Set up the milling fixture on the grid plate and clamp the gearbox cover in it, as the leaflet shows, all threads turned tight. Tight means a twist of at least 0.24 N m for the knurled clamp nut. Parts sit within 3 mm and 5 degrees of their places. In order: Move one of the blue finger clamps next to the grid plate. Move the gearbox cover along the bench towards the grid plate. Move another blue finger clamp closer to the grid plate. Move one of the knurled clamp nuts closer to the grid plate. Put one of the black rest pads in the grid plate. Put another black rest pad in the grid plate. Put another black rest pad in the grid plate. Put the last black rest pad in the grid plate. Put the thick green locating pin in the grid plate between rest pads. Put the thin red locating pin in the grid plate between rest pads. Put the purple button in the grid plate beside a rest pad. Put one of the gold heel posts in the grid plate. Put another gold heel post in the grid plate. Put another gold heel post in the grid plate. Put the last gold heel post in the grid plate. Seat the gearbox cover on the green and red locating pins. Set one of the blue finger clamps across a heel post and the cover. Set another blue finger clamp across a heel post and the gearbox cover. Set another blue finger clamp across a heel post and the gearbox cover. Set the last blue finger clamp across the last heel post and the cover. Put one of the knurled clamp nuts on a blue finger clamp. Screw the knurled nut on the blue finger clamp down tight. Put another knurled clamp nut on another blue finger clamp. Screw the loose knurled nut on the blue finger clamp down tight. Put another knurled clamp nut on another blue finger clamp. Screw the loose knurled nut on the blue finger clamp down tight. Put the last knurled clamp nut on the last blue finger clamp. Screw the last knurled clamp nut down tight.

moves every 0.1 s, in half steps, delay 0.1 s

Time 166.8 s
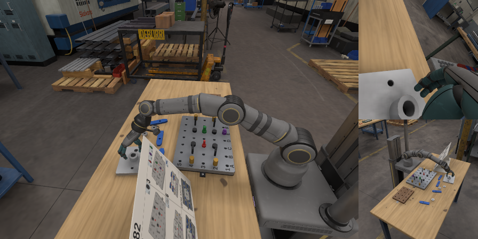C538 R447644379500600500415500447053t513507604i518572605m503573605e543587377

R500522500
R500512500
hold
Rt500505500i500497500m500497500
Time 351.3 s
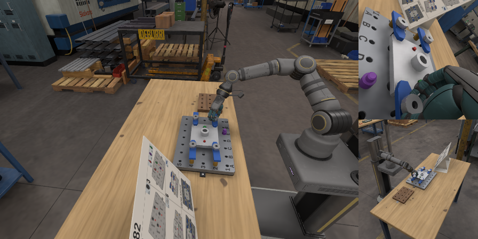C538 R544636430500600500425500433024t513520604i520556605m505556605e638577443

R499500501500560500500t502530489
R499500501500584500500t502531488m499485494
R499500501500594500500i498485495m499484493
R499502501500596500500t503532487
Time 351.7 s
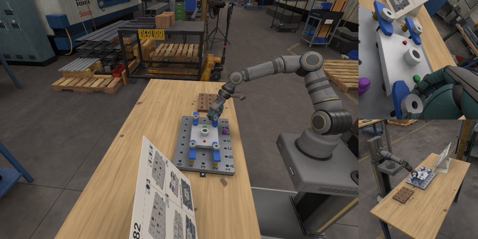C538 R544636430500600500408500462024t512520604i520556605m504556605e641565434

R499502501500596500500t504533487i498484495m500484493
R499502501500596500500t504535485i498483494m501483492
R499502501500598500500t505538482i498481493m501481491
R499500501500598500500
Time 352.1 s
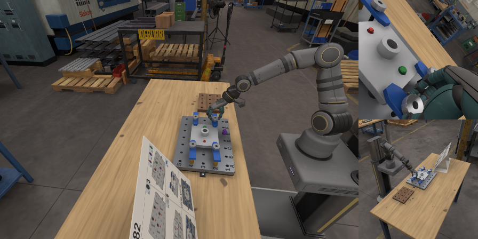C538 R544637430501600500400501509023t511520604i520555605m504555605e638555418

R499498501500598500500t507538482
R499498501500598500500t510538481i495484493m494479490
R500498503503594500500t513538482
R500498503503582500500e465508491
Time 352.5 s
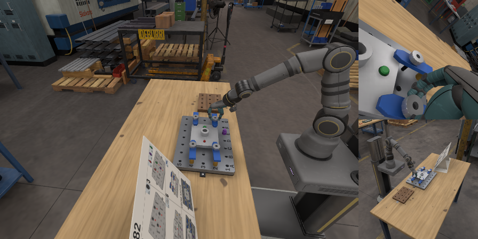C538 R544637430501600498420501561021t505521604i523553605m508557605e633551402

R498498504503568500500t513537482i495483493
R498498504503556500500
R499498501501550499500t509538481i496481492m504483491
R499498501500548500500
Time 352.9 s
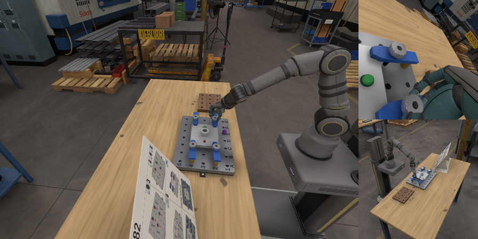C538 R544636430500600500453500588021t513520604i520555605m500553604e627552400

R499498501500548500500
R496498501500550500500
R496500501500550500500
R496500501500550500500
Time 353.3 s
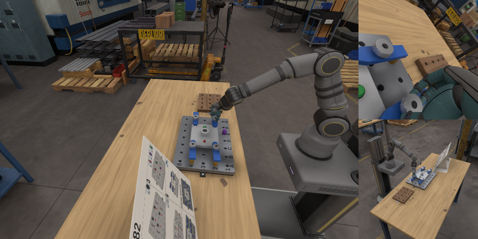C538 R544636430500600500478500598022t513520604i520556605m503554605e623555400

R499498501500546500500
R499498501500538500500
R499498501500528500500
R499498501500522500500
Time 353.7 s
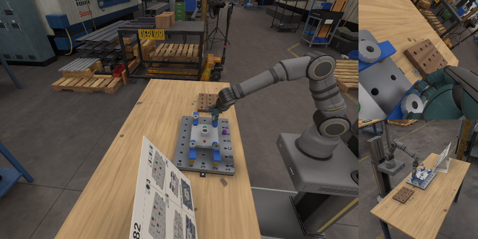C538 R544636430500600500505500600022t511520604i521555605m503555605e617558400

R499500501499518499500
R499500501499518499500
R500498503499518499500
R500498503500518500500
